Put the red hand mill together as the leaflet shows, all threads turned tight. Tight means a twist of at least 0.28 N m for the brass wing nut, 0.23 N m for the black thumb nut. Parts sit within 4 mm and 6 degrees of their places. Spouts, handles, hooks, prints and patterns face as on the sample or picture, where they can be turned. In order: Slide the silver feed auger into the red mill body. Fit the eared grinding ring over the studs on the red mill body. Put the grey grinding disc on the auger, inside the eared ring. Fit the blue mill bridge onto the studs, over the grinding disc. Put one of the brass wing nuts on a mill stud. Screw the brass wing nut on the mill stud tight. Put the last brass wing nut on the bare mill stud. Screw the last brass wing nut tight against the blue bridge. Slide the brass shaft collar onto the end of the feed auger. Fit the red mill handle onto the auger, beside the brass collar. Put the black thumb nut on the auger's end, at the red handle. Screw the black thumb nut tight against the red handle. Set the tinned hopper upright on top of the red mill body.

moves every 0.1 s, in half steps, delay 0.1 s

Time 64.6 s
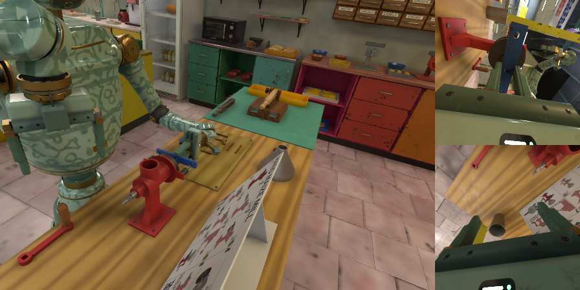C531 R436575344500600500583500556110e368527321 L477620419458500409500400500023e445626516

hold
L499498498
L496500493
L495500492498502501500
L493500490
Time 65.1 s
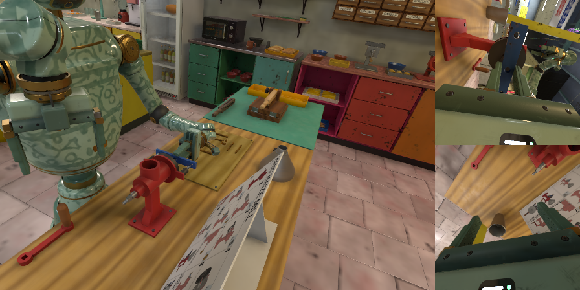C531 R436575344500600500583500556110e368527321 L477620418458500409501400500023e445626515

L495498489
L496498491
L495498492
L493498490
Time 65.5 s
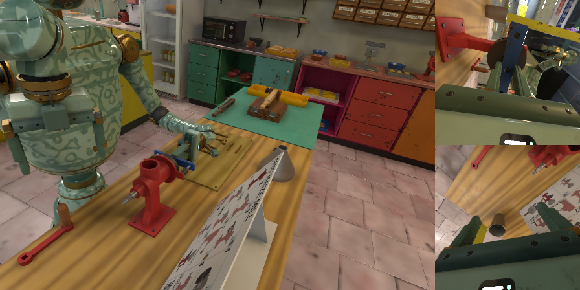C531 R436575344500600500583500556110e368527321 L476620416457500410501400500023e445627513

L493498490
L496498491
L496498491
L493498490
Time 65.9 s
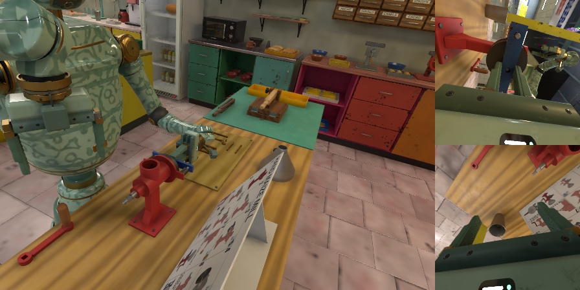C531 R436575344500600500583500556110e368527321 L475620414457500410501400500023e444627511

L493498490
L493500490
L496500491
L496498491
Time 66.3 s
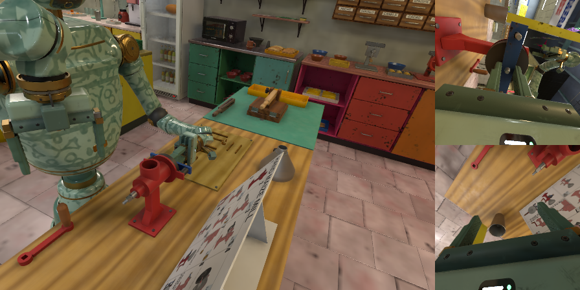C531 R436575344500600500583500556110e368527321 L474620412457500410501400500023e444627510

L498498501
hold
hold
hold
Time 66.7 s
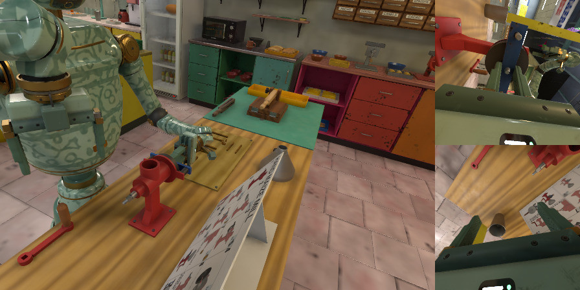C531 R436575344500600500583500556110e368527321 L474620412458500409501400500023e444627510

hold
hold
L500500500500500500518
hold
hold
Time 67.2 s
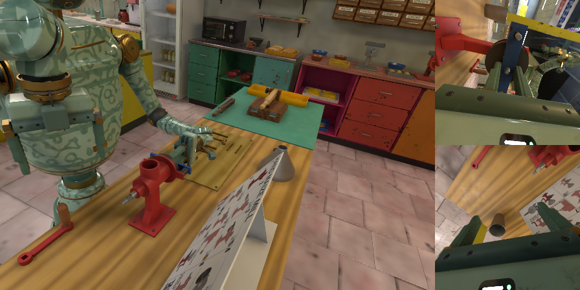C531 R436575344500600500583500556110e368527321 L474620412458500409501400500041e444627510

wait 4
L501498502
L505498511
L511500524
L517500541503500501500
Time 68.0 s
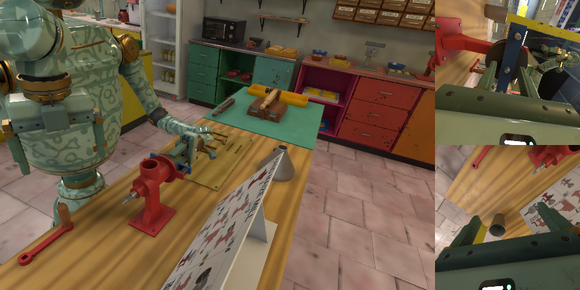C531 R436575344500600500583500556110e368527321 L475620414458500409501400500041e444627512

L522502552505500504522
L522504552511498510500
L521506546519498514500
L518508538526498519500
